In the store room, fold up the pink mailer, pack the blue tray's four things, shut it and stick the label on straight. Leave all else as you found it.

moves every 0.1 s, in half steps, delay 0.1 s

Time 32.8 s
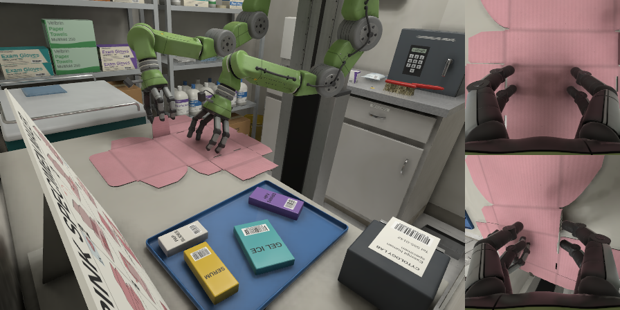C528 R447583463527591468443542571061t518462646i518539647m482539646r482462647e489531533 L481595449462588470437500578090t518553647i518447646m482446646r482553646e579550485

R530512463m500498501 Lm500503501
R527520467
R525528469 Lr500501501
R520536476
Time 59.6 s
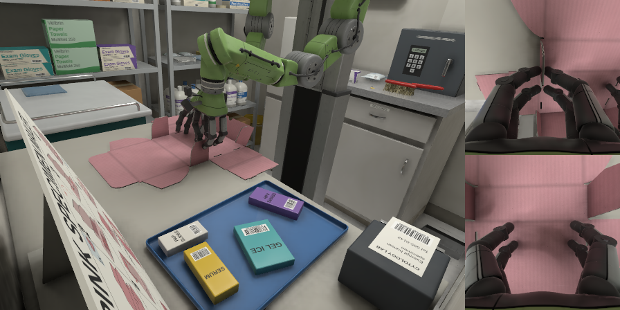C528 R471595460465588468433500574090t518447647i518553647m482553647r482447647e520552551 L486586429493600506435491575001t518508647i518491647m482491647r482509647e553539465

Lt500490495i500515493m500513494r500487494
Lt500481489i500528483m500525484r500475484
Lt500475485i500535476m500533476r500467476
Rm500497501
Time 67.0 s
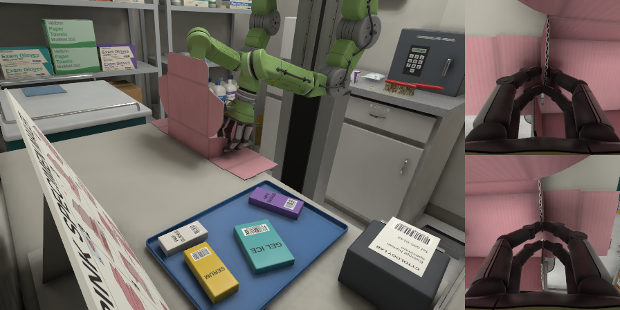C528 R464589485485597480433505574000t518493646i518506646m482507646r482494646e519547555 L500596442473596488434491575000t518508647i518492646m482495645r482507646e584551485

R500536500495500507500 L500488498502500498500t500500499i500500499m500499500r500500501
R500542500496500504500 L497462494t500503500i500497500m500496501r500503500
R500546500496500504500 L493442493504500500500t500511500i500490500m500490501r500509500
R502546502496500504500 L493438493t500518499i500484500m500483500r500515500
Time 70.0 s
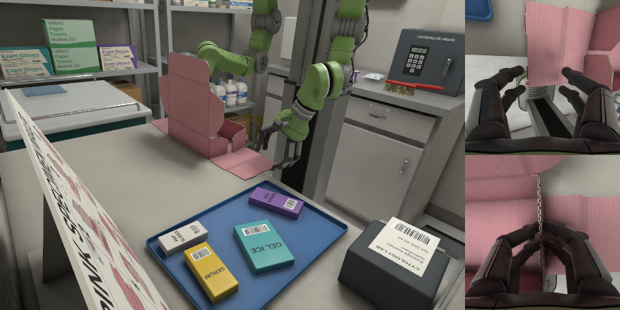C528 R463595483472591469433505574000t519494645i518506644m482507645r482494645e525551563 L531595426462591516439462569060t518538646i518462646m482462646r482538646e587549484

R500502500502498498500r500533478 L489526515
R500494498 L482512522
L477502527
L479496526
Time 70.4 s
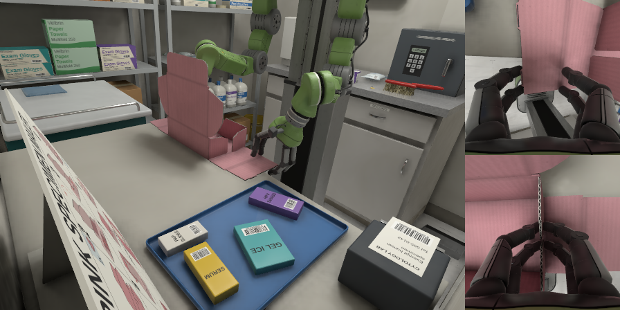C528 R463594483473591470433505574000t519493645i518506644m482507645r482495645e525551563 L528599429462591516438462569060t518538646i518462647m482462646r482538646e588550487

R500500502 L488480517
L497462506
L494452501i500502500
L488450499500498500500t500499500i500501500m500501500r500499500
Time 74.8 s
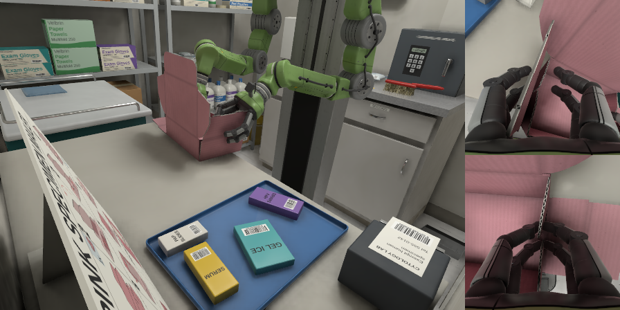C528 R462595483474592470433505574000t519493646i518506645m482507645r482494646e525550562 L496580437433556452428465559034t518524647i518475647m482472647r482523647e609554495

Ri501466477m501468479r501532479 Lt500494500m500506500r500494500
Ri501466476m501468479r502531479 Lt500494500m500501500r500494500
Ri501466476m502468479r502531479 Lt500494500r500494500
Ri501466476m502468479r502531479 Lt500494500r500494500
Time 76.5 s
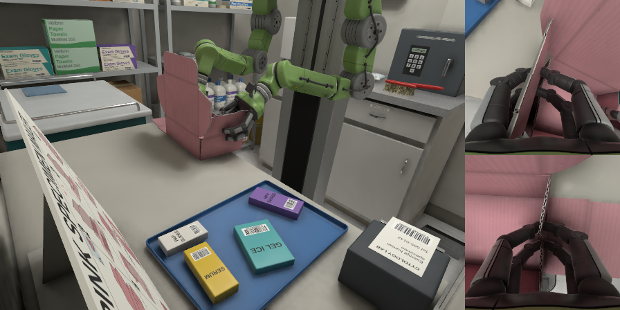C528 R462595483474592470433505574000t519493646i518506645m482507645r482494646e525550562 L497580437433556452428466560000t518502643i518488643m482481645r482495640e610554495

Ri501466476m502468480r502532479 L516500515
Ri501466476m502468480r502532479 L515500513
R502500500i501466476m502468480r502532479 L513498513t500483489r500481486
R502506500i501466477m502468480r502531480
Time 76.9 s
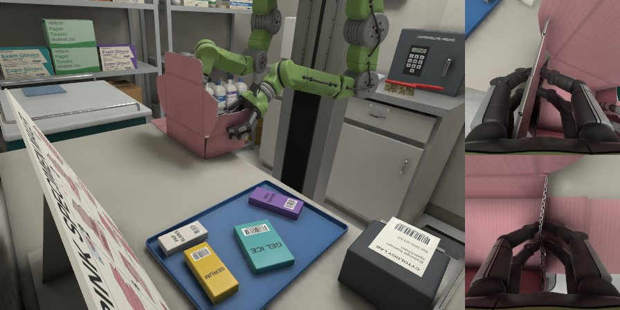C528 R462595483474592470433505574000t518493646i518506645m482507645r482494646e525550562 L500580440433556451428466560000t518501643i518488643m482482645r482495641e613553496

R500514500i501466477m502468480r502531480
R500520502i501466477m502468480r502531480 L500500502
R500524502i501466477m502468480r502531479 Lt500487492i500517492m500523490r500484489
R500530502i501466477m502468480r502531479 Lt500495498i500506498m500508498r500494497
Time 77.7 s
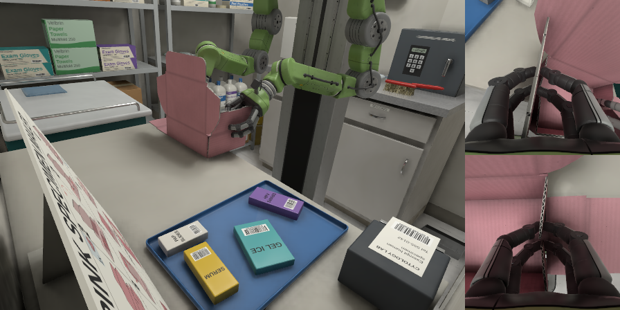C528 R462595483472591468432505573000t519494646i518506644m482507645r482495645e525550563 L500578442433556451428468562002t518503644i518485644m482478646r482497641e614552495

L492452501500502498500t500508500i500495500m500496499r500509501
L499452494511496505500t500518502i500485502m500489500r500522504
L501452490523488512500t500509502i500491502m500496500r500514504
L502462484536480518500t500510502i500490502m500493500r500515504
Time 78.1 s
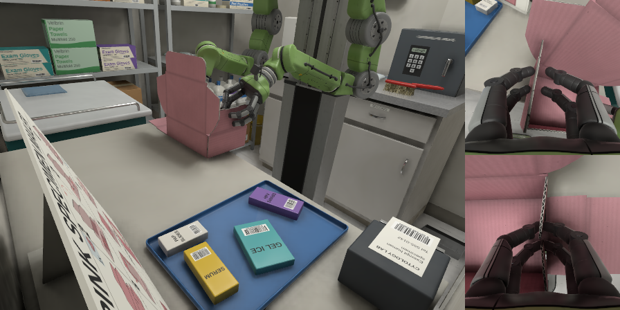C528 R462595482472591468432505573000t519493646i518506644m482507645r482495645e525550563 L499568442432557453429465560023t518515645i518477645m482469646r482510643e612553494

L504470481547474525500t500507501i500494501m500494500r500511502
L504482481553470529500t500509500i500494500m500491500r500512501
L502492484551472527500t500507500i500497500m500493500
L499498488534482519500i500500501
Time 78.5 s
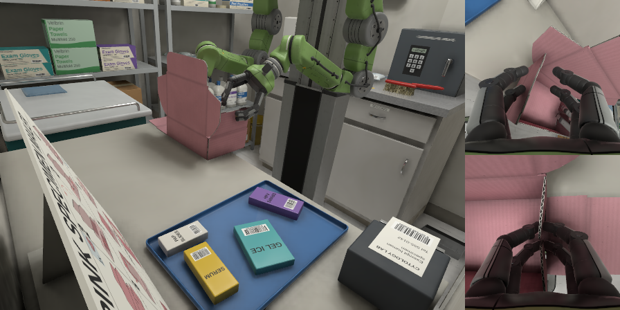C528 R462595482472591468432505573000t519493646i518506644m482507645r482495645e525550563 L501562440430558459429436530040t518524646i518469646m482461646r482523646e609553497

Li500503500
Li500504500m500501500
Li500504500m500502501
Lm500503500
Lm500504500
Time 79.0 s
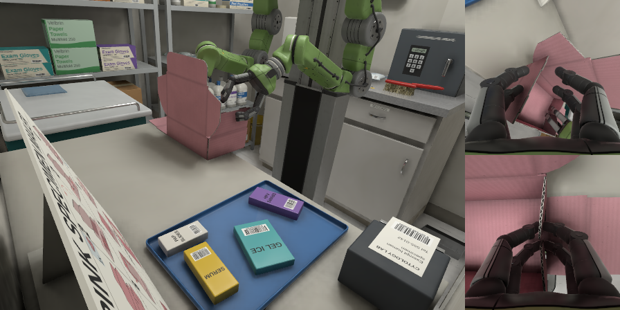C528 R462595482472591468432505573000t519493646i518506644m482507645r482495645e525550563 L501562439428558462432429520040t518527646i518472646m482459646r482526646e608553498

Lt500503500i500498500m500501500r500503500
L490500503498498500500m500501500
L487498507498496502500t500502500
L485500508498496504500
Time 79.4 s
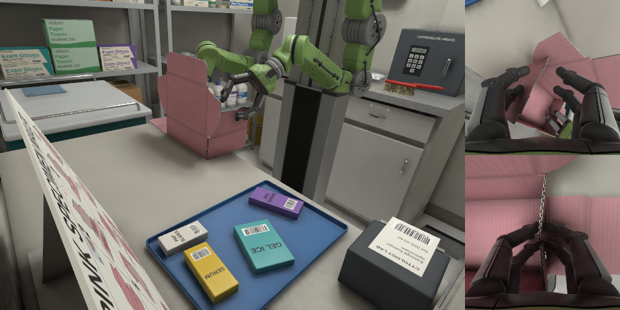C528 R462595482472591468432505573000t519493646i518506644m482507645r482495645e525550563 L501562439428558461432429520042t518529646i518471647m482459646r482528646e608553498

L484502506500496504500m500502500
hold
L490502499m500503500
Lm500504501
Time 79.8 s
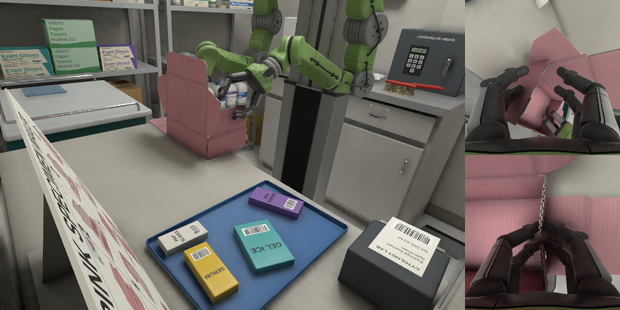C528 R462595482472591468432505573000t519493646i518506644m482507645r482495645e525550563 L499562441428556459433428519043t518530646i518471647m482459646r482529646e609553496

hold
hold
Lm500504500
L494502499500500502500
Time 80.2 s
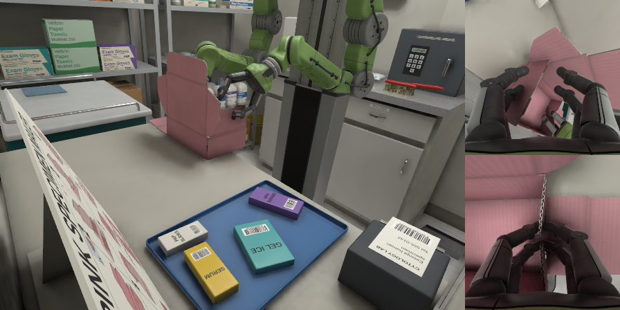C528 R462595482472591468432505573000t519493646i518506644m482507645r482495645e525550563 L499562441428556459433428519043t518530646i518471647m482460647r482529646e609553496

L484500504500498504500
L473500511500496504500m500504499
L467504513
L471512513
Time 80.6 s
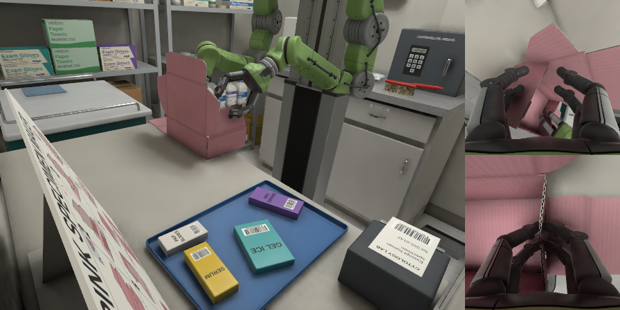C528 R462595482472591468432505573000t519493646i518506644m482507645r482495645e525551563 L496561443428554458434427518043t518530646i518471647m482460647r482529646e609553495

L477518508
L480520502m500504500
L485524491
L491526487
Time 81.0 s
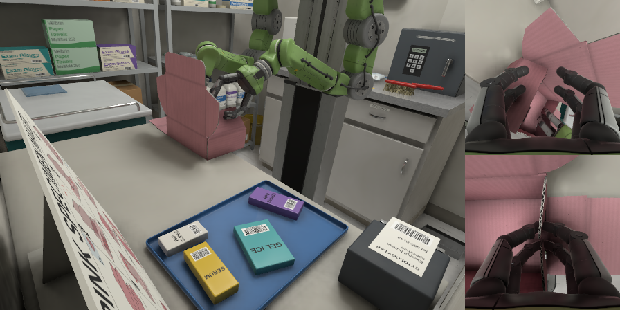C528 R462595482472591468432505573000t519493646i518506644m482507645r482495645e525550563 L493564444428554457434427518043t518530646i518471647m482463646r482529646e607554493

L495518488
Lm500497501
Lm500495501
Lm500494501
L497510494t500498500i500502500m500502501r500498500
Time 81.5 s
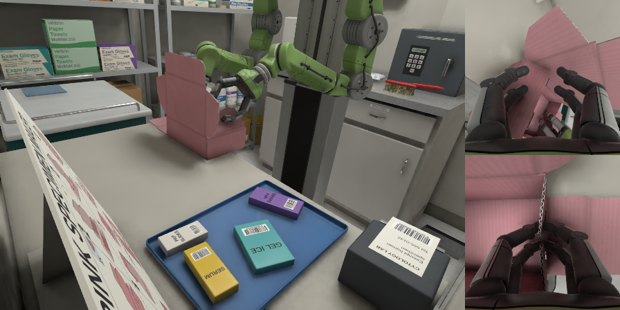C528 R462595482472591468432505573000t519493646i518506644m482507645r482495645e525551563 L493566443427554458435426518043t518530646i518470647m482467646r482529646e607554493

L505520489t500497500m500504500
L514528482i500502500
L514530480500502498500t500500501m500500501
L508526481498504496500t500496499i500507498m500503500r500493499
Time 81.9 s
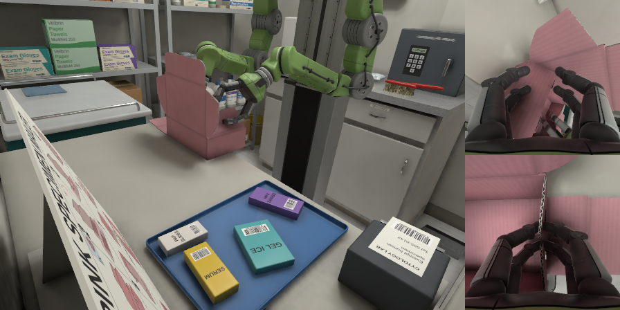C528 R462595482472591468432505573000t519493646i518506644m482507645r482495645e525551563 L495569441427554458435426518039t518527646i518472647m482473645r482528646e608554495

L504526479487508491500t500500501i500501500m500499501r500499500
L502530480474514483500t500501500
L498532484463520476500t500502500m500498501r500503501
L493534491459524472500t500499500i500500501m500501501r500499501
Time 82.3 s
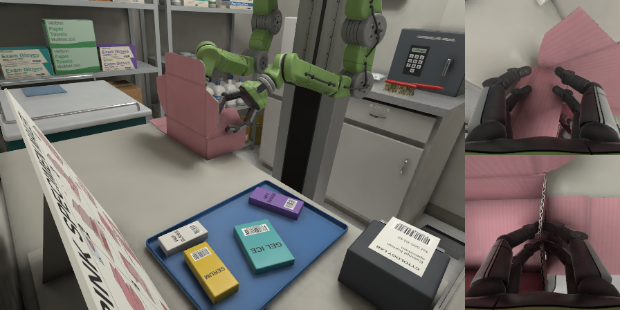C528 R462595482472591468432505573000t519493646i518506644m482507645r482495645e525551563 L496573437429555456431435532037t518527647i518474646m482473646r482527646e609554497

L488536499459526468500t500494499i500506499m500505499r500494499
L486534503459524468500t500489497i500514496m500514496r500485496
L488524503474516479500t500484495i500522492m500522493r500475492
L494514501t500503501i500496501m500497501r500498500
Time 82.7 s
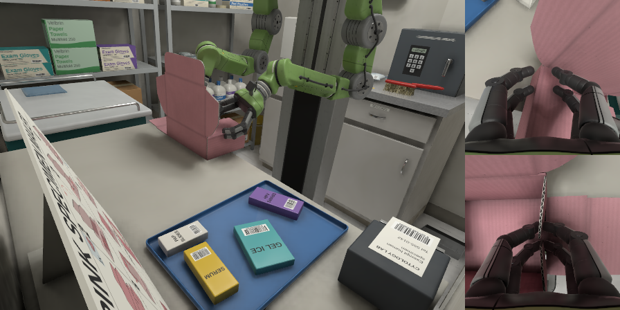C528 R462595482472591468432505573000t519493646i518506644m482507645r482495645e525550563 L495579437432555452428463559021t518519645i518482645m482481645r482525646e608554495

L498510498498502496500m500492503
Lt500511503m500491502r500506502
L496510498m500495501r500506502
L494510501500500496500t500501500i500499500m500501500r500504502
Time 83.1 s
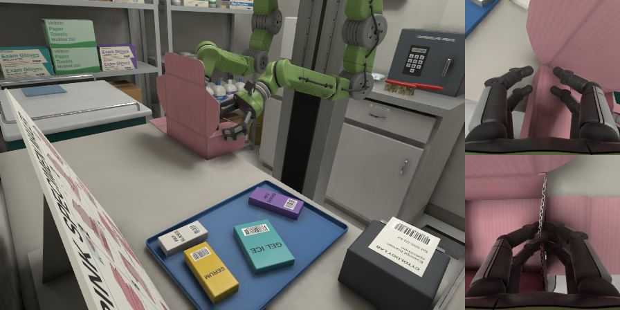C528 R462595482472591468432505573000t519493646i518506644m482507645r482495645e525551563 L495579438432555452429465561032t518524646i518477646m482474647r482523646e608554494

L492514505484508484500t500499500m500502500r500503502
L489520509469518471500
L491526509474518464500
L492528505488514463500t500501500i500499500m500499500r500501500
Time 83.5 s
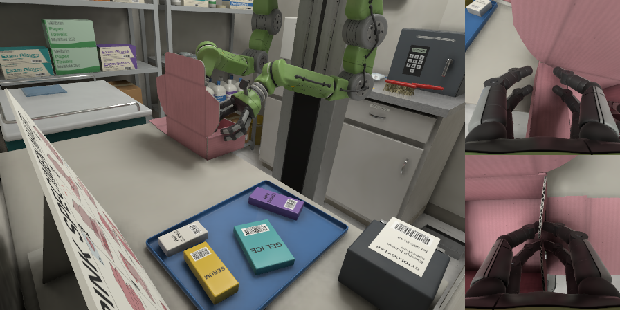C528 R462595482472591468432505573000t519493646i518506644m482507645r482495645e525551563 L494581439435557450431483570032t518524646i518476646m482476647r482527647e607554493

L498526502496510458500
L502528502499506454500t500500501i500500501m500501500r500497500
L506528499503502453500t500499500m500501500r500495499
L510530497508500457500t500498500i500502500m500503500r500497499
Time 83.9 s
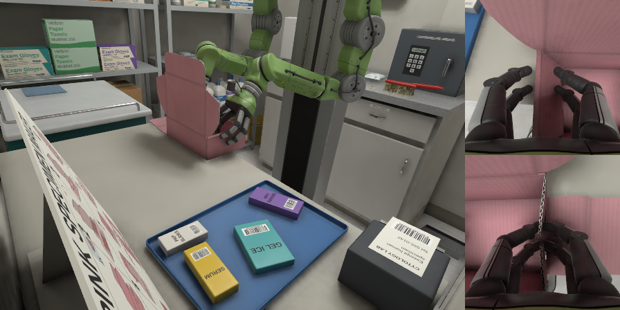C528 R462595482472591468432505573000t519493646i518506644m482507645r482495645e525551563 L495586440451572451433504574033t518525647i518475647m482475647r482529648e600556490

L506522495507498471500t500494500i500506500m500505500
L502510496m500505500
Lt500495500i500506500m500505500
Lt500494500i500506500m500505500
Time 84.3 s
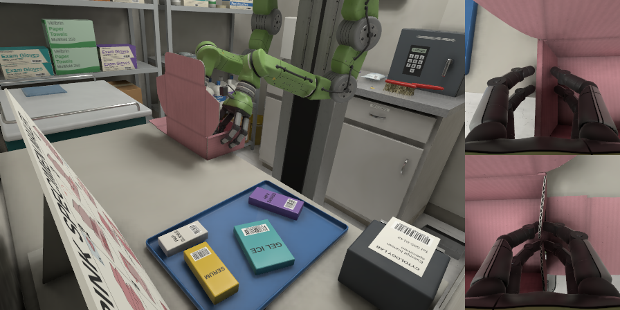C528 R462595482472591468432505573000t519493646i518506644m482507645r482495645e525551563 L497589440463581454434512574023t518519647i518480647m482480647r482529647e592556488

Lt500494500i500506500m500505500r500498500
Lt500500499i500506500m500505500
Li500506500m500505500
Li500501499m500505500r500499499
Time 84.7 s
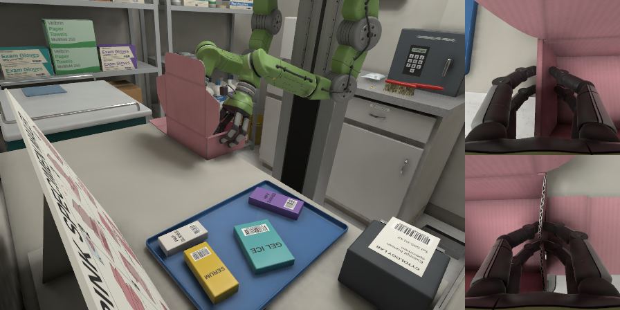C528 R462595482472591468432505573000t519493646i518506644m482507645r482495645e525551563 L497589440464581454434513574016t518518647i518486647m482486647r482529647e592556488

Lm500505500
Lm500506500
Lt500501500m500506500r500499500
Lt500491497i500514495m500513494r500485497
Lt500481492i500527487m500525485r500471490
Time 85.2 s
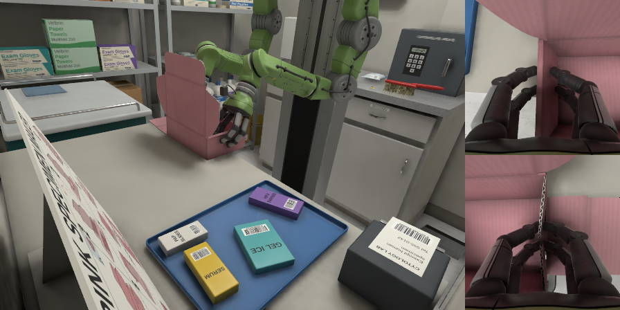C528 R462595482472591468432505573000t519493646i518506644m482507645r482495645e525551563 L497589440463581454434512574017t518519646i518486647m482490648r482530647e592556488

L496502498502500502500t500474488i500535479m500534476r500461483
L494502501509500507500t500479489r500473488
L494500501515500513500r500483493
L496500500520500518500i500529482
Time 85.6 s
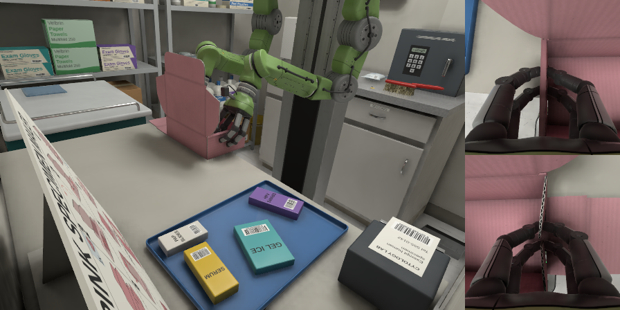C528 R462595482472591468432505573000t519493646i518506644m482507645r482495645e525550563 L497589439462581455434510574003t518512644i518493644m482495645r482514643e592556488

L496498500522500520500r500484493
L496500500522500518500t500479489i500526483r500484493
L494500501522500518500
L494500501522500520500i500524485m500530480r500485493
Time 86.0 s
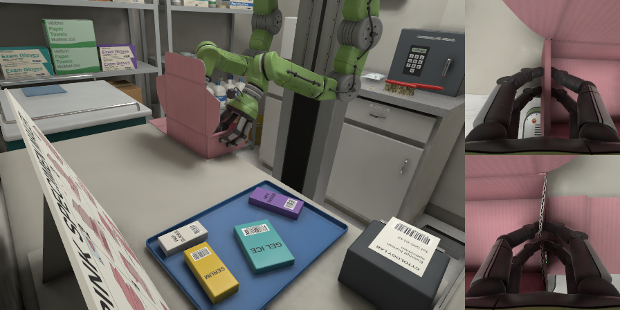C528 R462595482472591468432505573000t519493646i518506644m482507645r482495645e525551563 L498589439452581467434492575003t518515645i518496643m482494644r482514643e596556490

L494500501522498520500
L492498501515498513500i500522487r500486494
hold
Li500520488
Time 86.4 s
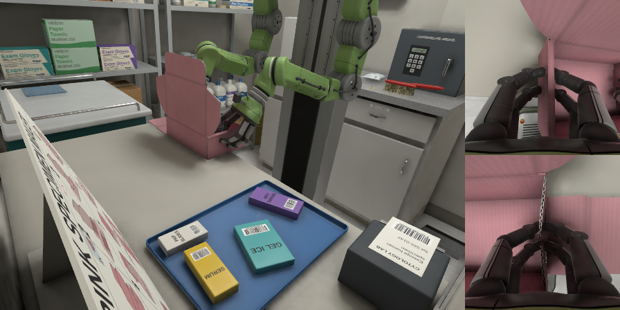C528 R462595482472591468432505573000t519493646i518506644m482507645r482495645e525551563 L498590439444580477436477574003t517516646i518498643m482493644r482513643e597556492

hold
hold
L490500503498498498500t501480490i500514492m500527485r500493497
L490504503491496493500t501483492i500510495m500523488r500497499
L488506505487496489500t501485493i500508496m500520490r499500500
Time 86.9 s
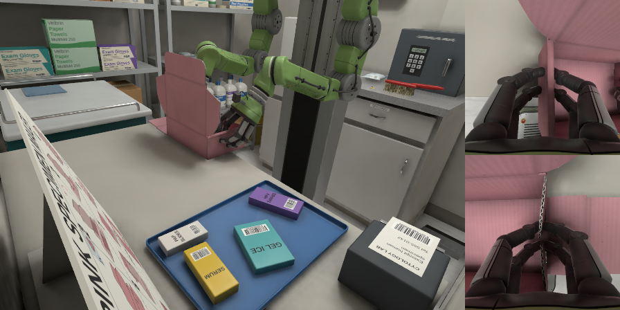C528 R462595482472591468432505573000t519493646i518506644m482507645r482495645e525551563 L498590439446580475436480574003t517516646i518497643m482493644r482514644e597556492

L488508505485498489500t501487494i499506497m499517492r499502500
L488510505487498487500t501488495i499506498m499516493r499503501
L490514505486498485500t501489496i499506498m499514494r499503501
L490516505486498485500t501490496i499505498m499513494r500495498
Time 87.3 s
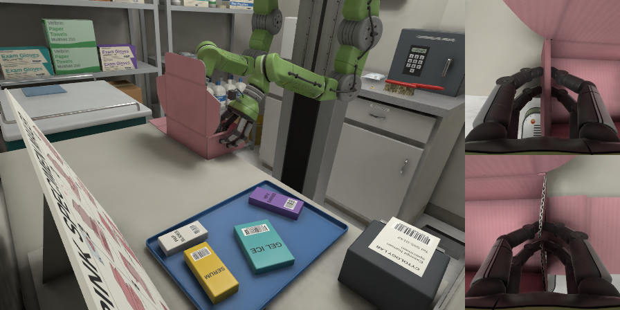C528 R462595482472591468432505573000t519493646i518506644m482507645r482495645e525550563 L498590439453581465434494575004t518515645i518494644m482494644r482516644e596556490

L490518505487498487500t500491496i499505498m499512495r500495497
L490518503493498491500i499506498m499512495r500496498
Lt500493497i499508497r500499499
Lt500494498i499509497m499512496
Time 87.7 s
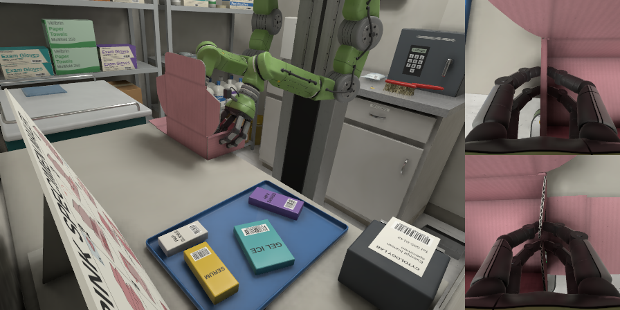C528 R462595482472590468432505573000t519493646i518506644m482507645r482495645e525550563 L497590440459581458434505575005t519512644i518492645m482493644r482515643e594556489

L494516501502500498500
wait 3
L492508501
L492502501
L492500501t500495498m500513494
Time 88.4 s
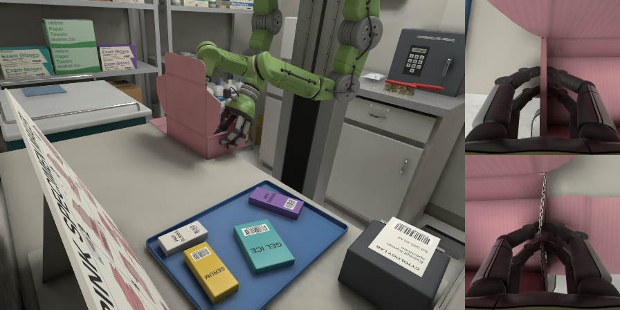C528 R462595482472591468432505573000t519493646i518506644m482507645r482495645e525551563 L497590440459581458434506575005t519512644i518492645m482493645r482515643e594556489

hold
Lt500496498i500509496m500512494
Lr501500500
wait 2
L494502499t500498499i500504498m500506497
L496502498t500499500i500500501m500500501
L496502498t500501500i500499500m500499500r500501500
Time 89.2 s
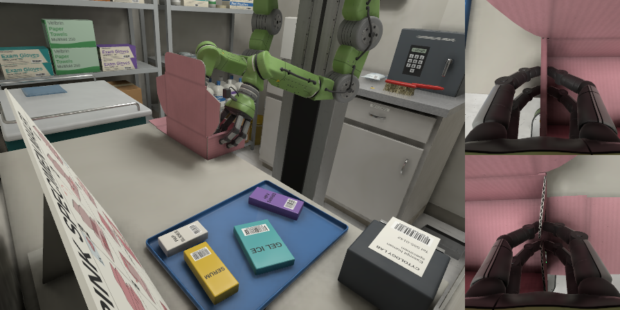C528 R462595482472591468432505573000t519493646i518506644m482507645r482495645e525551563 L497590440460581458434506575005t519513644i518492645m482493645r482516643e593556488

Lt500501500i500498500m500498500r500502500
Lr500501500
hold
hold
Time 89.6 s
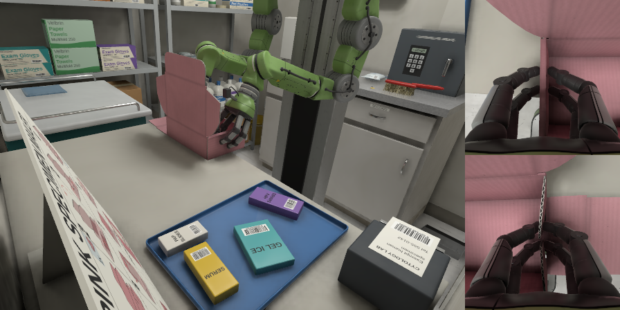C528 R462595482472591468432505573000t519493646i518506644m482507645r482495645e525551563 L497590440459581458434505575010t519515644i518489646m482491646r482518643e594556489

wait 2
L498504496i500501500m500501500
Lm500501499
hold
L498504496m500501500
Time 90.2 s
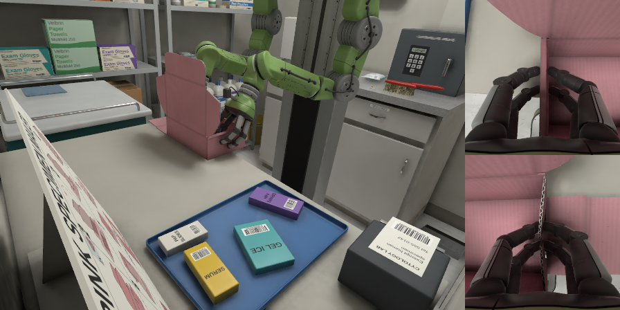C528 R462595482472591468432505573000t519493646i518506644m482507645r482495645e525551563 L497590440459581458434505575010t519515644i518489645m482491645r482518643e594556489

Lr500498499
hold
hold
L496500496504500504500t500502500i500497500m500498500r500501500
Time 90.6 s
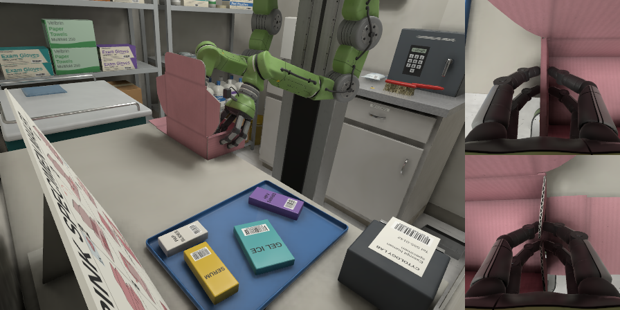C528 R462595482472591468432505573000t519493646i518506644m482507645r482495645e525551563 L497590440459581458434505575010t519515644i518490645m482491646r482518643e594556489

L494496499505502506500t500503500
L490490497490514505500i500498500m500498500r500502500
L485486493470526503500t500501500
L483484492458532502500t500498500
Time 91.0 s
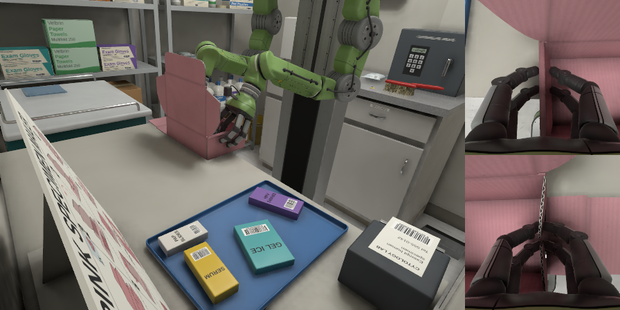C528 R462595482472591468432505573000t519493646i518506644m482507645r482495645e525551563 L496589440454578458438506578015t519518644i518487646m482489646r482521644e595556489

L483482492456532502500r500498499
L481480492456532502500i500503499
L481484494458530502500t499503503i500501500m500501501r500505503
L487494495472520501500t499500502i500500501m500503501
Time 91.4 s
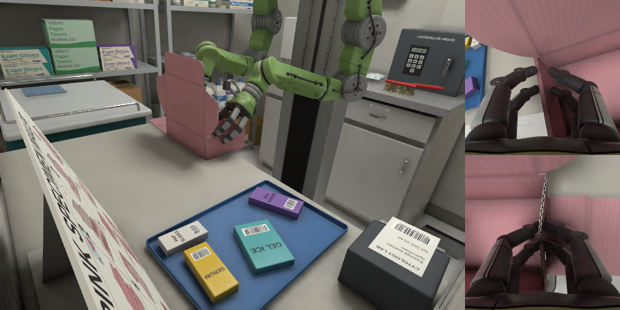C528 R462595482472591468432505574000t519493646i518506644m482507645r482495645e525551563 L493584438443563448457531585015t519516644i518486646m482489646r482522644e601555490

R502534504 L495504494t500499502i500498501m500504501
Lt500495500m500505500
Lt500495500m500500499
Lt500495500m500499499
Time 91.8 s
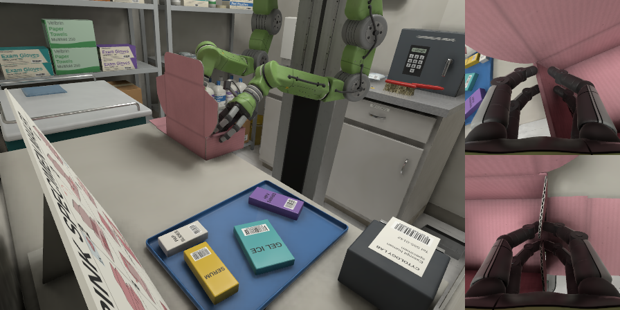C528 R462595482472591468432505574000t519493646i518506644m482507645r482495645e525551563 L492583438439558446462538584014t519514647i518484647m482492647r482528647e604555491

Lt500495500
Lt500495500
Lt500495500
Lt500497500i500502500r500499500
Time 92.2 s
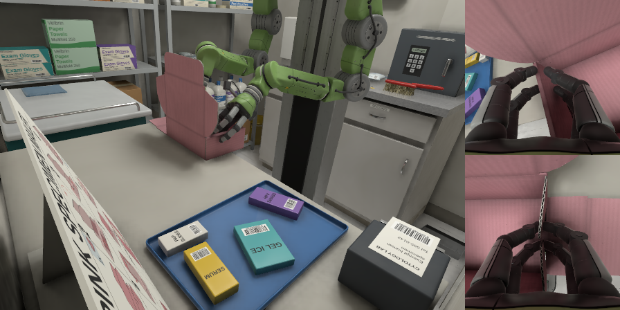C528 R462595482472591468432505574000t519493646i518506644m482507645r482495645e525551563 L492583438439558446462538584008t518508647i518484647m482490646r482528647e604555491

Lt500495497i500511496m500510496r500489497
Lt500487492i500524489m500522489r500476492
Lt500480487i500532481m500532480r500464485
L496502498t500484490i500525485m500528483r500471488
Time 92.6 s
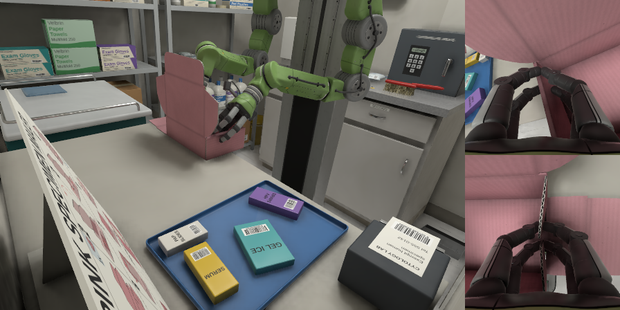C528 R462595482472591468432505573000t519493646i518506644m482507645r482495645e525551563 L493584437439558446462538584000t518503644i518492644m482495645r482520645e604555491

Lt500492495i500515493m500517491r500486495
Lt500499499i500505498m500507497r500496499
Lt500505501i500496501m500499500r500505501
Lr500504501
hold
